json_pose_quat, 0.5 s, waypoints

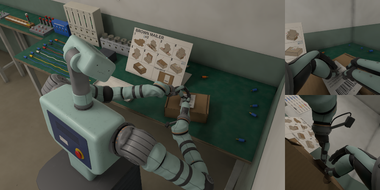R 537 -152 102, 79 28 -55, 52 18 84, 21, tips 12 22 104, 18 56 105, 3 55 105. L 592 -129 92, 22 -62 -76, -97 -16 -16, 6, tips 13 -31 104, 18 -47 105, 4 -52 106. Base. Camera -262 -565 1037, 53 48 -70, 63 -77 -5
{"right": {"position": [0.537, -0.152, 0.102], "rotation": [0.275, 0.509, 0.717, 0.389], "gripper": 0.021, "thumb": [0.012, 0.022, 0.104], "index": [0.018, 0.056, 0.105], "middle": [0.003, 0.055, 0.105]}, "left": {"position": [0.592, -0.129, 0.092], "rotation": [0.165, 0.697, -0.626, 0.308], "gripper": 0.006, "thumb": [0.013, -0.031, 0.104], "index": [0.018, -0.047, 0.105], "middle": [0.004, -0.052, 0.106]}, "base": [0.000, 0.000, 0.000]}

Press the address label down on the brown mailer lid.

{"right": {"position": [0.528, -0.157, 0.102], "rotation": [0.274, 0.509, 0.717, 0.389], "gripper": 0.020, "thumb": [0.012, 0.022, 0.105]}, "left": {"position": [0.589, -0.132, 0.083], "rotation": [0.170, 0.699, -0.625, 0.302], "gripper": 0.000, "thumb": [0.014, -0.044, 0.100], "index": [0.017, -0.039, 0.102], "middle": [0.003, -0.047, 0.103]}}
